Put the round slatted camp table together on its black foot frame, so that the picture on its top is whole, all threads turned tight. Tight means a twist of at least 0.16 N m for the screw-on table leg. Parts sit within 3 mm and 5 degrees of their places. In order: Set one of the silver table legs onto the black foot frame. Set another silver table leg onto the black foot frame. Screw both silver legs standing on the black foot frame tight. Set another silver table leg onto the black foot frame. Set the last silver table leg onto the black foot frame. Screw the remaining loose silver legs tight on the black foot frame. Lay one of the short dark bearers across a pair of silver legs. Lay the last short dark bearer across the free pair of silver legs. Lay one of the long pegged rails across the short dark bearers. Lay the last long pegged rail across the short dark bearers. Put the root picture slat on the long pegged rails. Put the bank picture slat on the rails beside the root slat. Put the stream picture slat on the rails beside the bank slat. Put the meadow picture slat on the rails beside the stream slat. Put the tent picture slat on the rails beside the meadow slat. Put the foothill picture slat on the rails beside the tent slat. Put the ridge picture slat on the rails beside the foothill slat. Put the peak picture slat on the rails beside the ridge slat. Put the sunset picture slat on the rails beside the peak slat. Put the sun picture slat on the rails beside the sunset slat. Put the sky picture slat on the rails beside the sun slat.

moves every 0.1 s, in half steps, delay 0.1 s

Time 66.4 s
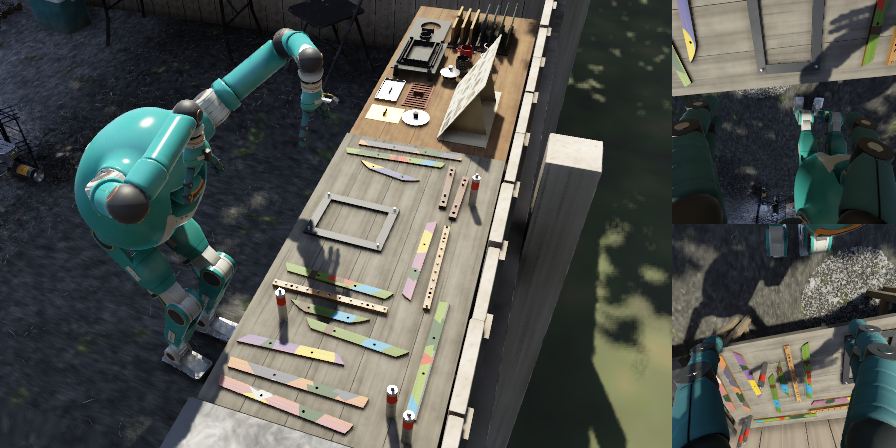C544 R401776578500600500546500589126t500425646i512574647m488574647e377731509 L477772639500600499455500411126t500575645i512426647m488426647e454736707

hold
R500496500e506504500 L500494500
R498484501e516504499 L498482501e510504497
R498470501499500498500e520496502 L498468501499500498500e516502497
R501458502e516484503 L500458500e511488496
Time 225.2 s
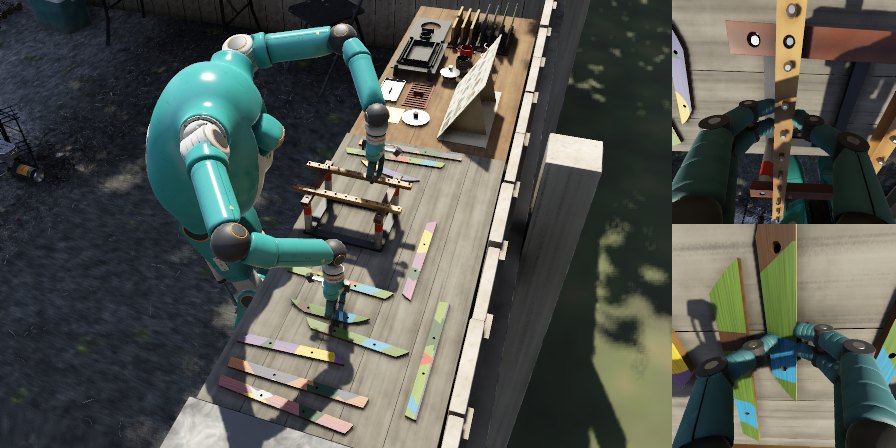C544 R490851525499600496531505595016t500485643i512517645m488517645e433754500 L523814634498600502466501406013t500516645i512485646m488485646e499728697

hold
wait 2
Lt500481492i500515494m500516493
Lt500497499i500503499m500503499
Lt500501500i500499500m500499500
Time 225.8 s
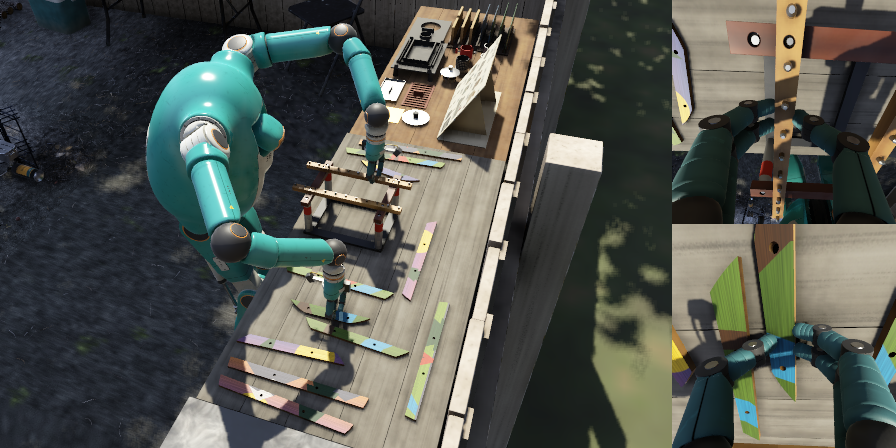C544 R490850525499600495531505595015t500484643i512516644m488516645e433754500 L523814634498600502466501406014t500516645i512485646m488485646e499728697

Lt500502500i500498500m500498500
Lt500503500i500497500m500497500
Li500497500m500497500
Rt500528484i500481493m500480492
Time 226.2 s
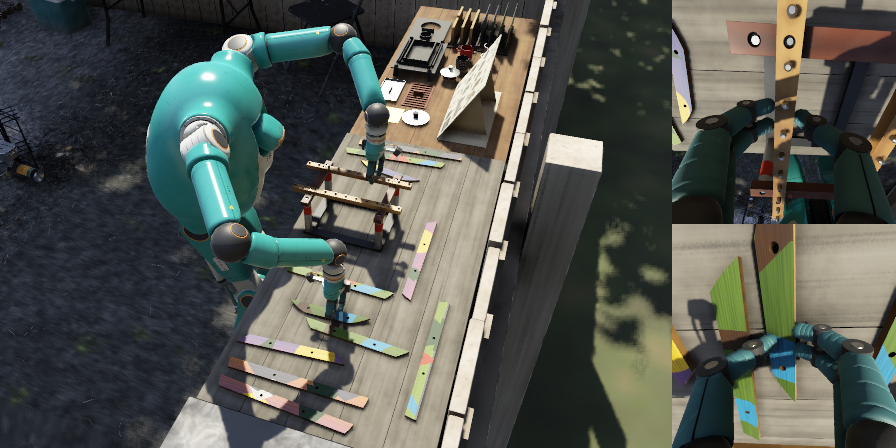C544 R490850525499600495531505595015t500484643i512516644m488516645e433754500 L523814634498600502466501406021t500520646i512482646m488482647e499728697

R498500500 L502494500t500503500i500497500m500496500
R496480502 L502472502t500508500i500492500m500492500
R496452506 L503448510
R494426525500504500500 L507440540498498500500
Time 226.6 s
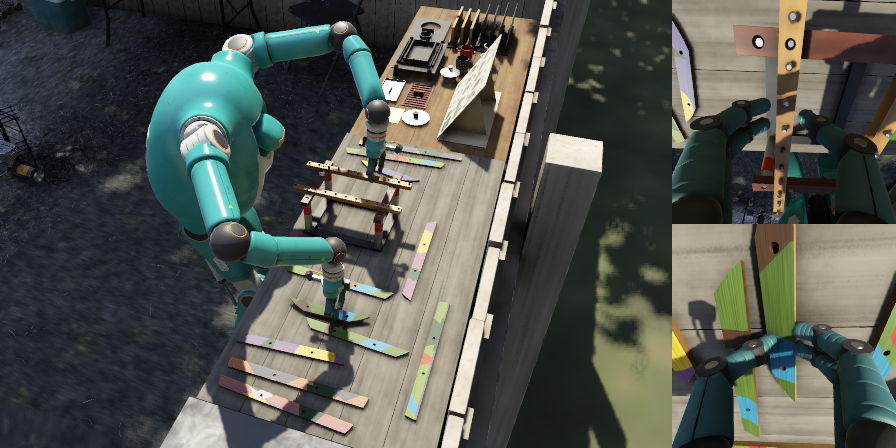C544 R489847525499600495530505595015t500484643i512517645m488517645e433753500 L523809634498600502466501406032t500525646i512477646m488476647e499726698

R490414549500512500500 L514444573
R484418572498524502500 L518464601500496500500
R481426586496536504500 L521484615500494500500
R479430592496542504500 L523496619498494500500e469490593
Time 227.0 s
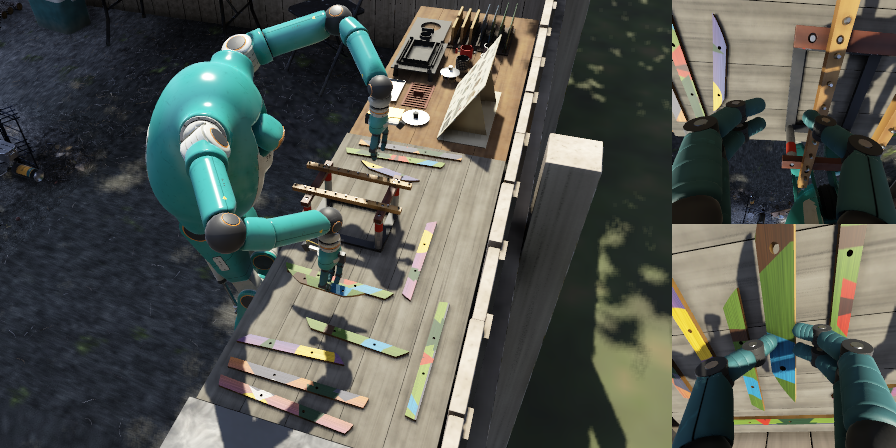C544 R486830537498600494543506590015t500484643i512517645m488516645e432745499 L526799652499600501469501405038t500528646i512473646m488473647e496719712

R479428592496544504500 L523496619
R479430590496544504500 L521494613500496498500
R479430592496544506500 L518496605500494498500
R479432592498544506500e567502533 L516496581
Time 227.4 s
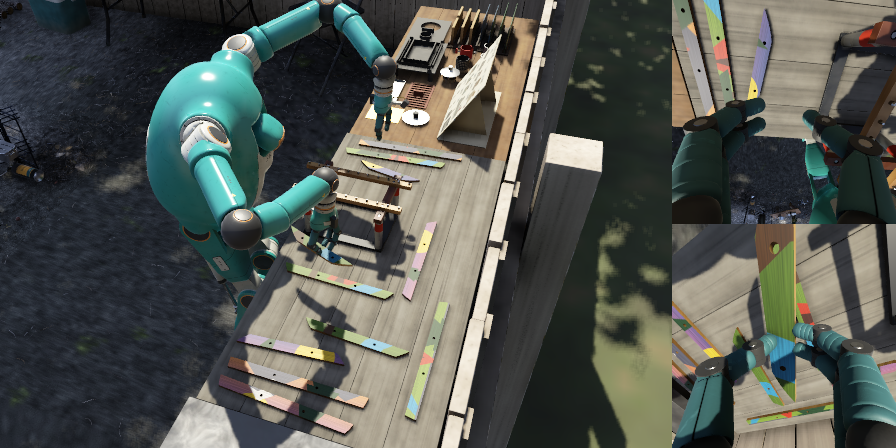C544 R482814557493599493570510571015t500484643i512517645m488516645e440745502 L531798677500600500472500404038t500528646i512473646m488473647e488718731

R477438594498546506500e573500540 L512498555
R476454600496550506500 L506500530
R474470606497552508500
R475482610499554508500
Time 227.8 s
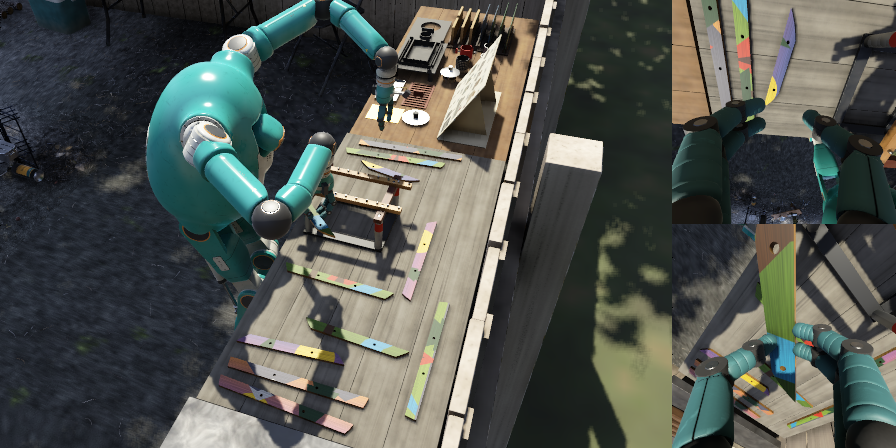C544 R477802579487599494590514542015t500484643i512517645m488516645e457747511 L533798688500600500473499404038t500528646i512473646m488473647e483719739

R475490610499556508500
R473494611501556508500
R473496613500554506500
R473496613500554506500t500529483m500481493
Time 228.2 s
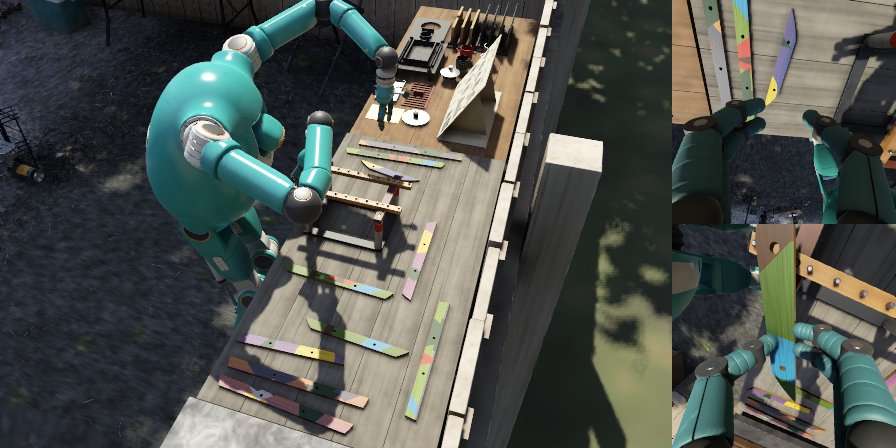C544 R471800604480598500598520502015t500484643i512517645m488516645e474752528 L533798688500600500473500404038t500528646i512473646m488473647e484719739

R473500611503554508500
R476508600502542506500
R481516584502526502500
R488530551502514500500
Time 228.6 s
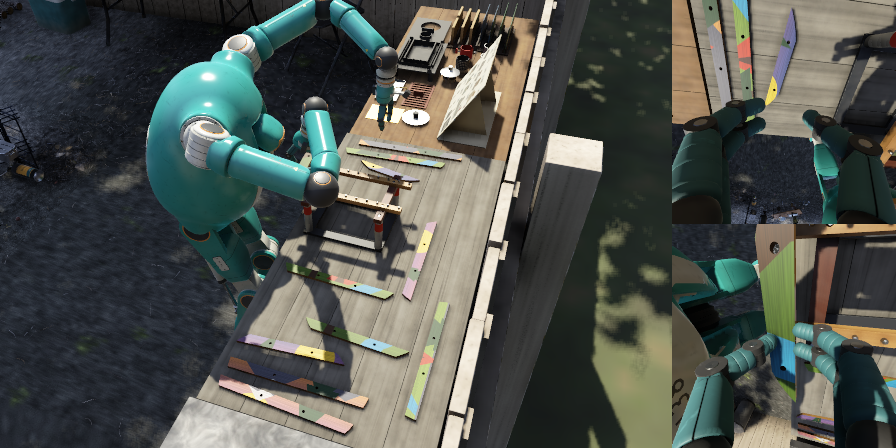C544 R465800627477597508592524470015t500484643i512517645m488517645e484755548 L533798688500600500473500404038t500528646i512473646m488473647e484719739

R495540518
R498526502
R500508498
hold
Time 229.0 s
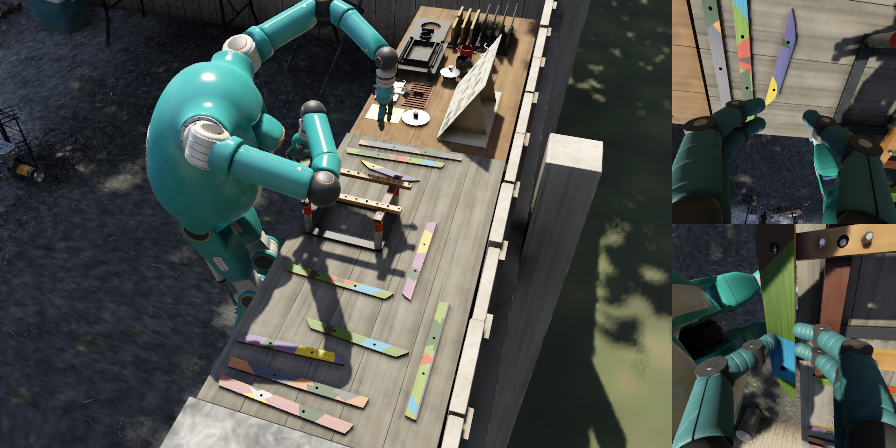C544 R464806632478597509591524466015t500484643i512517645m488517645e485760554 L533798688500600500473500404038t500528646i512473646m488473647e484719739

hold
R502498504498500500500
R504496506
R504496504498498498500
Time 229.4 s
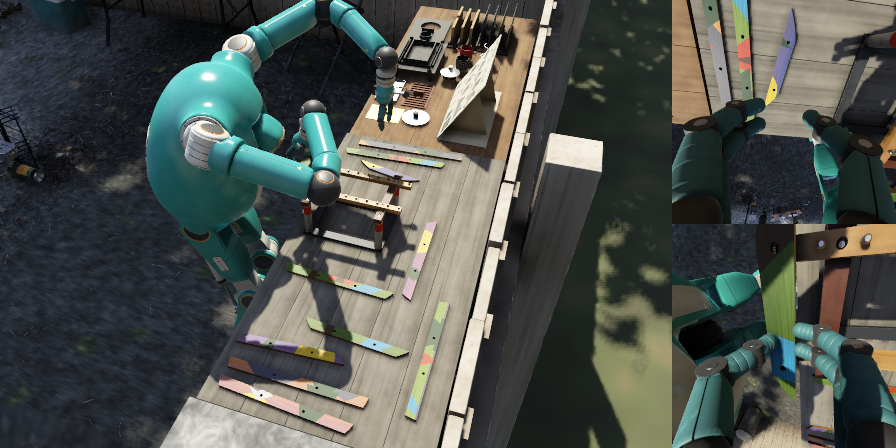C544 R464806632478597509591524466015t500484643i512517645m488517645e485760554 L533798688500600500473500404038t500528646i512473646m488473647e484719739

hold
hold
hold
R500502500500500498500
R498506502497500492500
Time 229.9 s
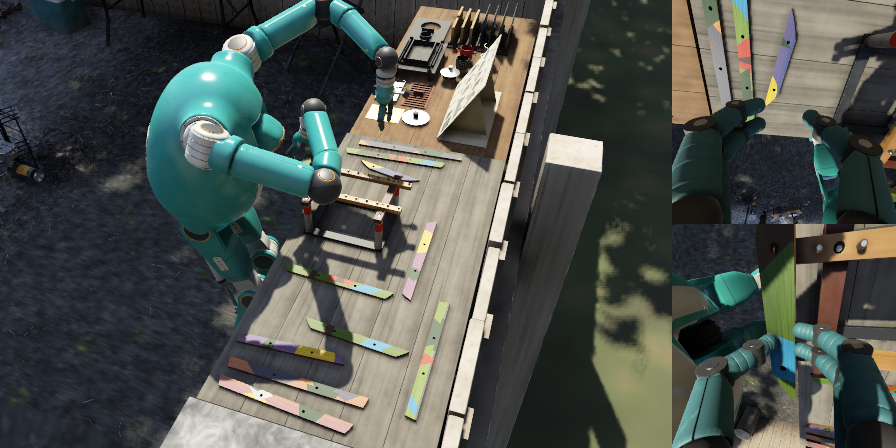C544 R465806633478597508591523467015t500484643i512517645m488517645e486759555 L533798688500600500473500404038t500528646i512473646m488473647e484719739

R498508502495500492500
R500510500498500496500
R502510500
R500508500
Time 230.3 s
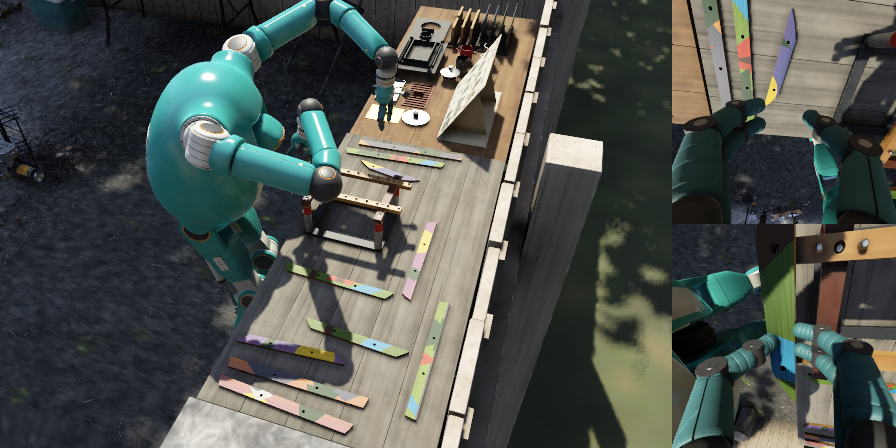C544 R465808633482598506592518466015t500484643i512517645m488517645e486759557 L533798688500600500473500404038t500528646i512473646m488473647e484719739

R500508500
R500510500
R500510500
R500510500
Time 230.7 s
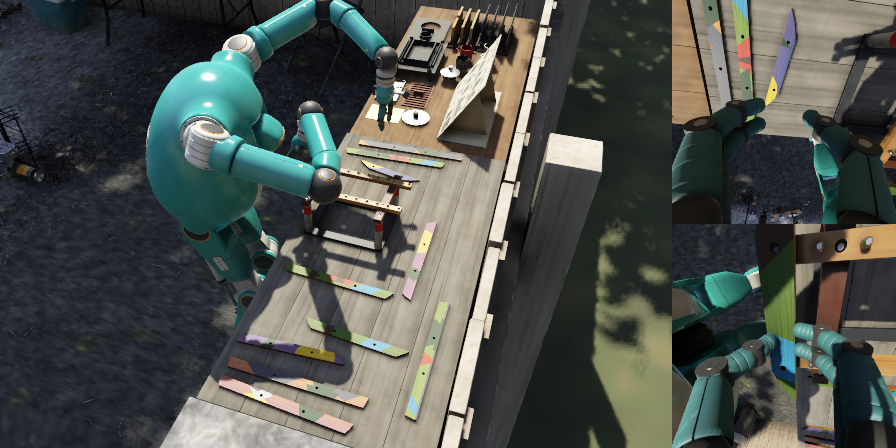C544 R465810633482598506592519466015t500484643i512517645m488517645e486760557 L533798688500600500473500404038t500528646i512473646m488473647e484719739

R500506500
hold
hold
Rt500523487i500486495m500486495
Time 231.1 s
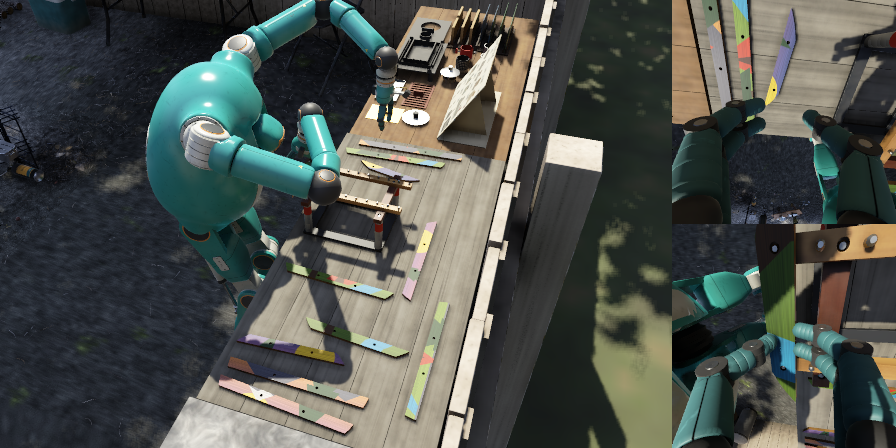C544 R465811633482598506592519466015t500484643i512517645m488517645e486761557 L533798688500600500473500404038t500528646i512473646m488473647e484719739

Rt500508497i500495499m500495499
Rt500499500i500501500m500501500
Rt500498500i500502500m500502500
Rt500498500i500502500m500502500
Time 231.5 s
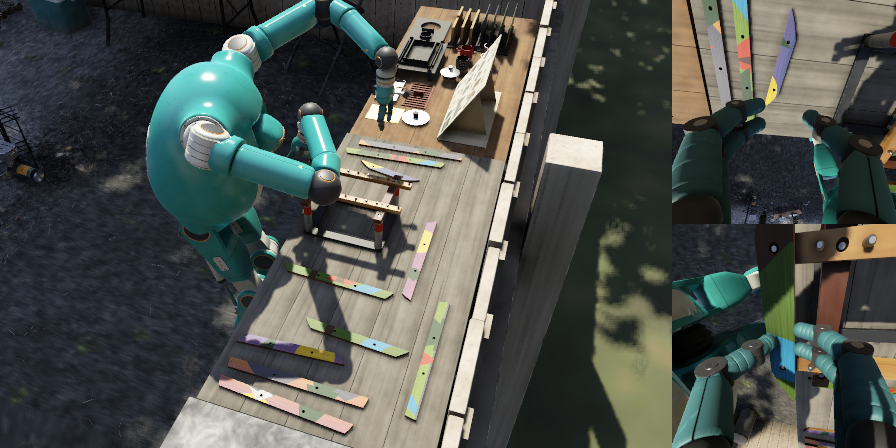C544 R465811633482598506592519466018t500483643i512518645m488518645e486761557 L533798688500600500473500404038t500528646i512473646m488473647e484719739

hold
hold
Rt500499500
hold
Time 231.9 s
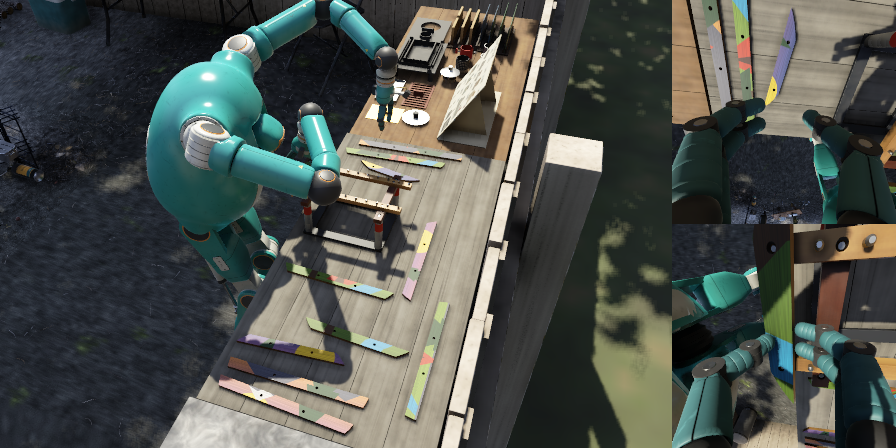C544 R465811633482598506592519466020t500482643i512519645m488519645e486761557 L533798688500600500473500404038t500528646i512473646m488473647e484719739

hold
R502496500 L502502502
R502472498t500492501i500506500m500506500 L507520511
R501450492t500490502i500507501m500507501 L512540521
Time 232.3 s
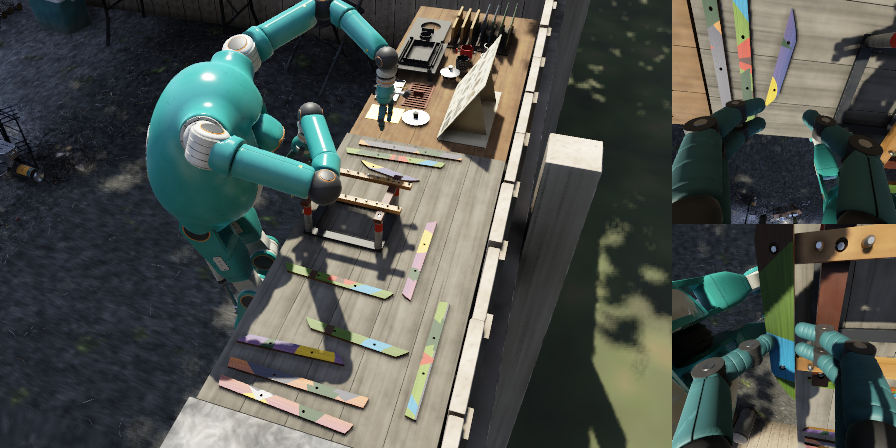C544 R465810633482598506592519466021t500481643i512519645m488519645e486761557 L533798688500600500473500404038t500528646i512473646m488473647e484719739

R509448467500496500500t500492502 L519562533
R521458436500488498500i500504501m500504501 L523578542e508536501
R529478407500474496500 L526588546e508542499
R531496391500462496500 L528588548e510548499
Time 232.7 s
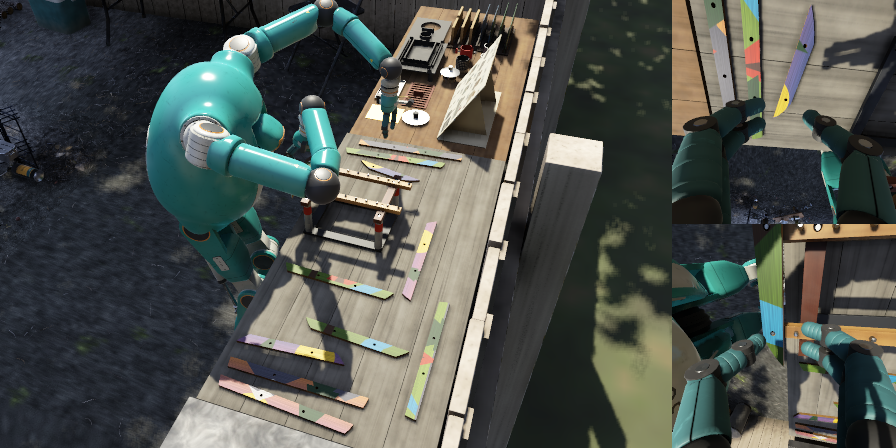C544 R468800623484599505595517473037t500472645i512526646m488526646e485754549 L538813696499600500473500404038t500528646i512473646m488473647e485725740

R535508385498458496500 L528592550e510556497
R535516389498458496500 L528592548e509558493
R535524391500458494500 L525584540
R532536393502458494500 L517582533
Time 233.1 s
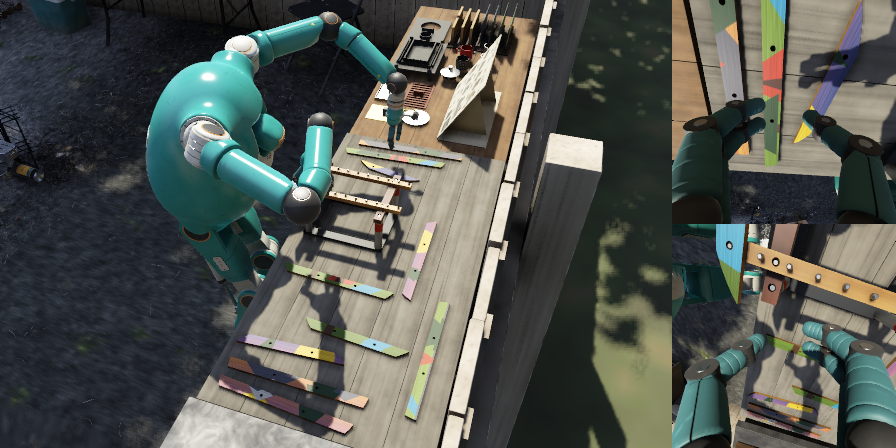C544 R476802597486599500599514503038t500472645i512527646m488527647e473751527 L544833707499600500473500404038t500528646i512473646m488473647e487737739

R532542393502458494500 L512564521
R534544393500458494500 L505546510
R532546393500458494500 L500524502
R532546395502460496500
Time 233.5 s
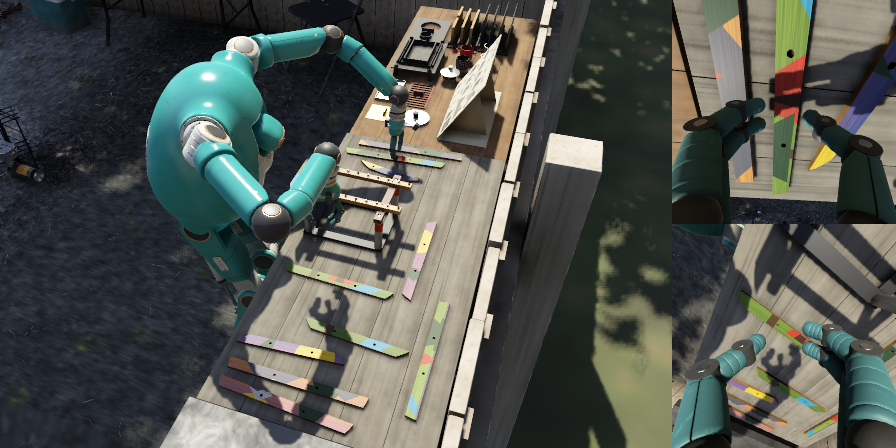C544 R483811574491600497594510534038t500472645i512527646m488527647e456749511 L546846711499600500473500404038t500528646i512473646m488473647e489747736

R534546393502460496500 L500500500
R532546393504458494500e444478472
R532544393504458494500
R534544393502458494500
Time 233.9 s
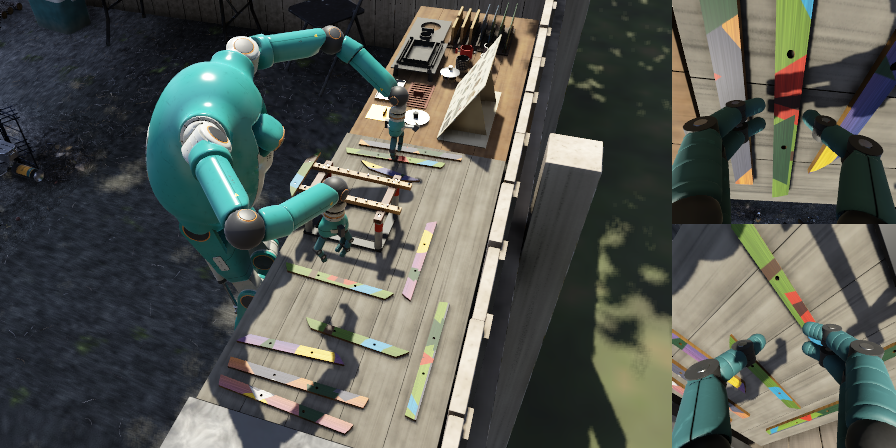C544 R490821550495600497579506561038t500472645i512527646m488527647e442746503 L546846711500600500473500404038t500528646i512473646m488473647e489748736

R532546395502458496500
R532544393504460496500
R532544393504460496500
R532544395502460496500
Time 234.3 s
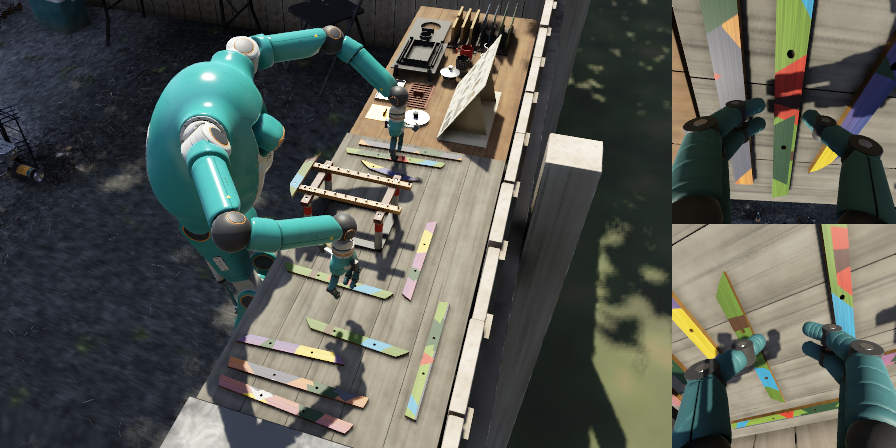C544 R497831526498600499557502582038t500472645i512527646m488527647e435745500 L546846711500600500473500404038t500528646i512473646m488473647e489748736

R530548403502468498500
R528550418502480498500
R518550444500490498500
R508546473
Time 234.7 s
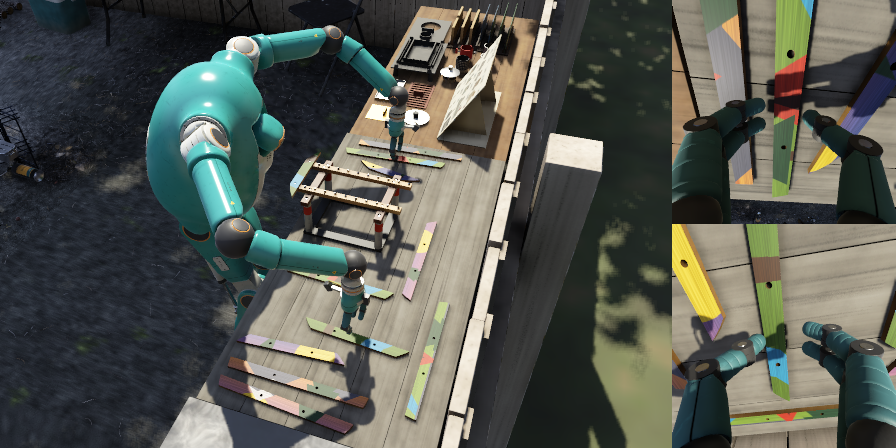C544 R503842506500600501540499592038t500472645i512527646m488527647e436751501 L546846711500600500473500404038t500528646i512473646m488473647e489748736

R502526494
R500508500
hold
hold
R498510498494500502500 L498512498494500500500
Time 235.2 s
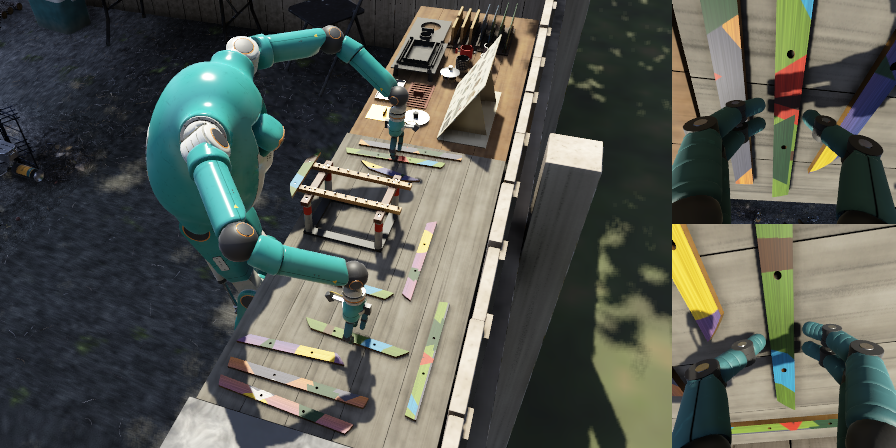C544 R504847505500600501539499592038t500472645i512527646m488527647e437755502 L546846711500600500473500404038t500528646i512473646m488473647e489748736

R496518496490498503500 L498522496490500503500
R498520498492498503500e510504505 L498524496
R498518500 L500518496
R500510500 L500510498
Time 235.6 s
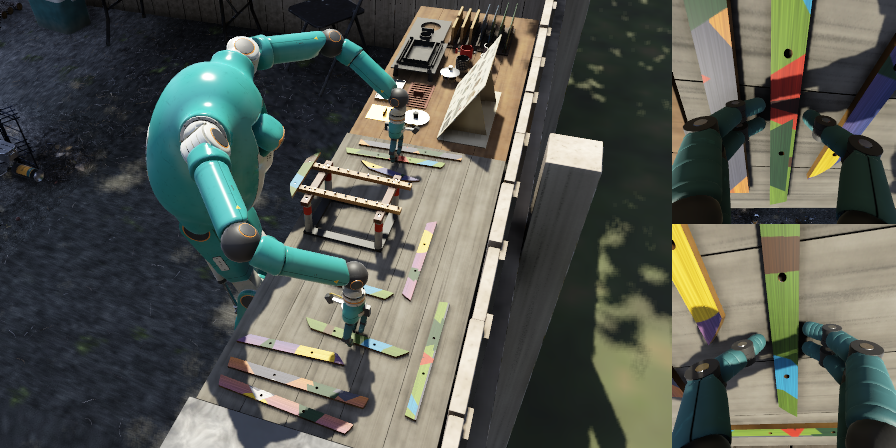C544 R503850504498600496538504592038t500472645i512527646m488527647e439756503 L545850710498600496473495404038t500528646i512473646m488473647e488751736

hold
R500502500 Li500499501
Rm500501500
Rt500504500i500496500m500496500 Lt500495500i500503501m500503501
Rt500505500m500495500 L500506500i500504501m500504501
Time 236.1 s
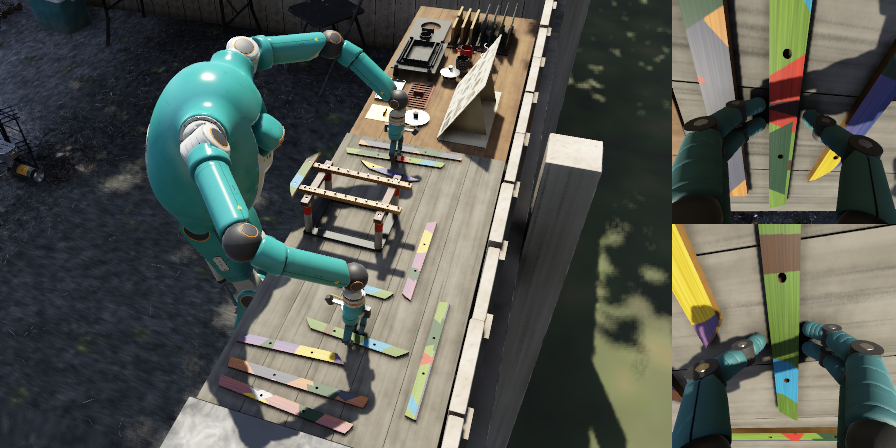C544 R503851504498600496538504592038t500472645i512527646m488527646e439757503 L545851710499600496473496404038t500528646i512473646m488473646e488752735

Ri500496500 Lt500494500i500505500m500505500
Rt500505500i500496500m500495500 Lt500495500i500505500m500505500
Rt500504500i500496500m500495500 Lt500494500i500505500m500506500
Rt500502500i500496500 Lt500494500i500505500
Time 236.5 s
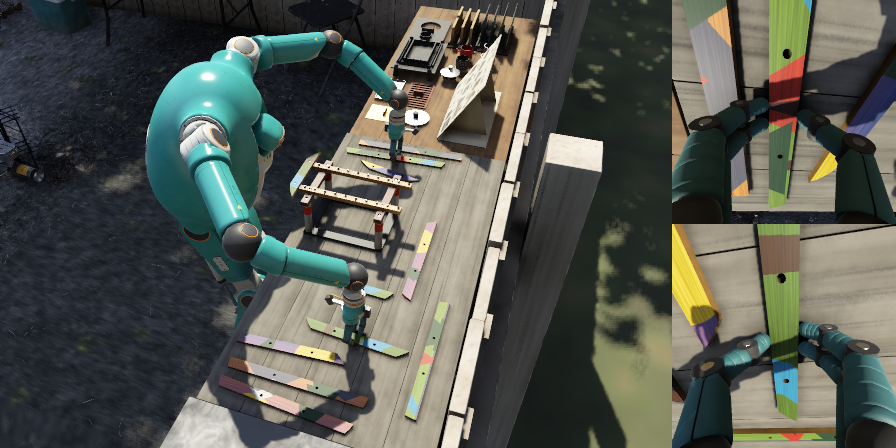C544 R503851504498600496538504592028t500478645i512523646m488522647e439757503 L546851711499600496473496404028t500522646i512477647m488477647e488752735

Ri500499500m500499500 Lt500498499i500501500m500501500
Rt500513495i500491497m500490497 Lt500487495i500510497m500511497
Rt500525489i500482494m500481493 Lt500475488i500520493m500520493
Rt500532483i500475490m500474489 Lt500468482i500527489m500527489
hold
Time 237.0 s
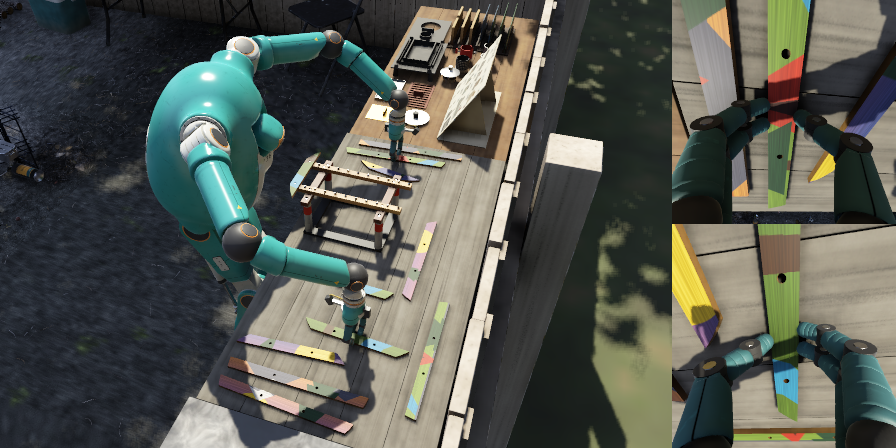C544 R503851504498600496538505592021t500482644i512521646m488521646e439757503 L546851710499600496473496404023t500517645i512478646m488478646e488752735

Rt500527485i500477490m500477490 Lm500525490
Ri500478491 Lt500474485
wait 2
R500480502
R499450508500502500500
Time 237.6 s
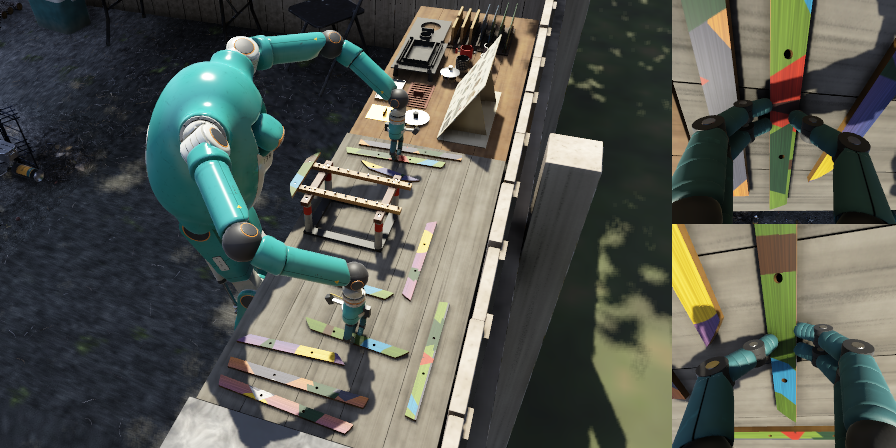C544 R503851504498600495538505592016t500485643i512518645m488518645e439756503 L546850710499600495473495404016t500513643i512480646m488480646e488752735

R496424530500506500500
R487418559500510500500t500529484i500480492m500480492
R483424584498520502500
R480434598498532504500
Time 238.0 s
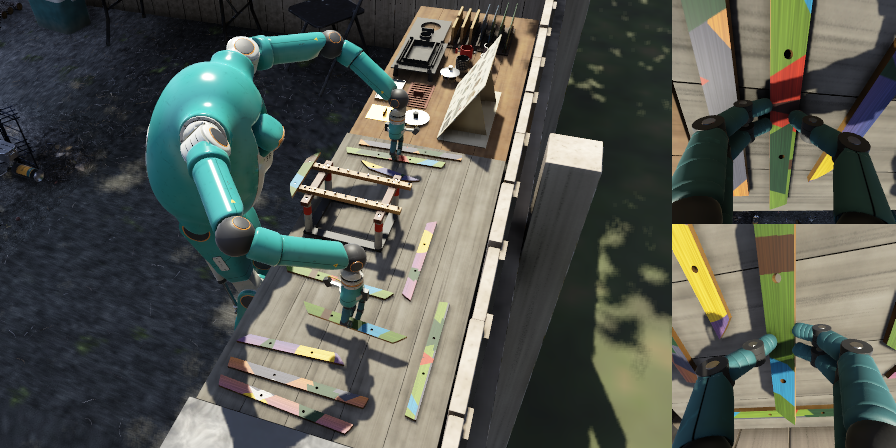C544 R501837511498600495542505591015t500484644i512516645m488516645e436748500 L546850710499600495473495404016t500513643i512480646m488480646e488752735

R480440604498538504500
R480442604496540504500
R480442604496538504500e531490512
R480440602498538504500e537490515
